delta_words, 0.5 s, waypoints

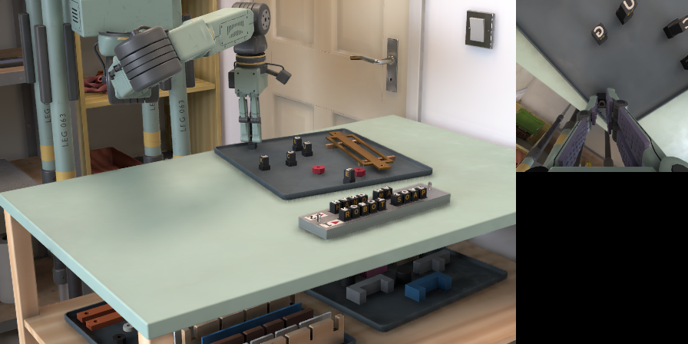R -22 493 1799, 0 100 0, -25 0 -97, 12. Base. Camera 534, -1 31 95, 100 2 0

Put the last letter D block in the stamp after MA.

R right 10 up 51 near 15 ccw 2 close 4 B500500500
